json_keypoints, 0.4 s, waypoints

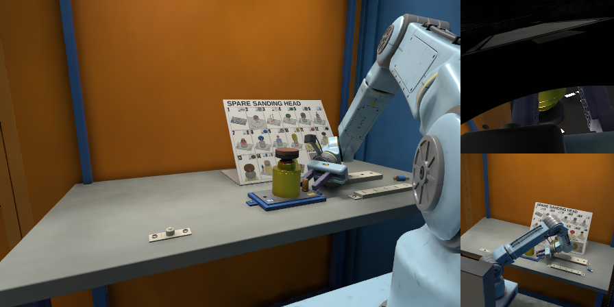R 481 -118 34, -30 88 -36, -95 -32 1, 30. Camera -29 265 229, 93 -31 -18, -32 -95 -1
{"arm": {"points": [516.9, -223.5, 78.1, 504.7, -109.6, 34.3, 457.3, -125.6, 34.6]}}

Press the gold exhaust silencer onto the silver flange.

{"arm": {"points": [521.6, -235.2, 83.3, 509.1, -121.4, 39.3, 461.9, -137.4, 39.7]}}
